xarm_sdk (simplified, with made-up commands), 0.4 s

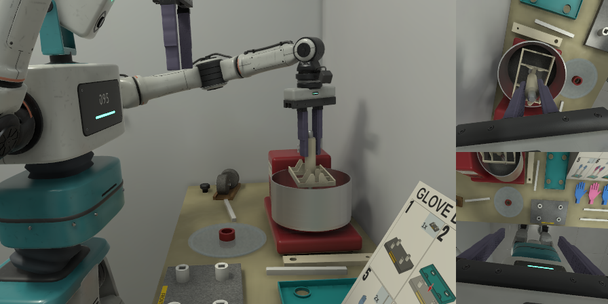R 300 56 1285, 0 0 -100, 0 -100 0, 128. L 587 257 1046, 0 1 -100, -87 -48 -1, 27. Base. Camera 476 -790 1281, -10 97 -22, 99 9 -5
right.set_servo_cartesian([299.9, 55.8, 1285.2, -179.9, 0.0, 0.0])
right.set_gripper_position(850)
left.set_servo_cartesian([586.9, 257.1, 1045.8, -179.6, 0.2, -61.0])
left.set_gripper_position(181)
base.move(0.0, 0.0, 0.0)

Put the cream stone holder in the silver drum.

right.set_servo_cartesian([299.7, 55.8, 1285.2, -179.9, 0.0, 0.0])
left.set_servo_cartesian([587.0, 257.3, 1036.9, -179.8, -0.3, -61.5])
left.set_gripper_position(3)
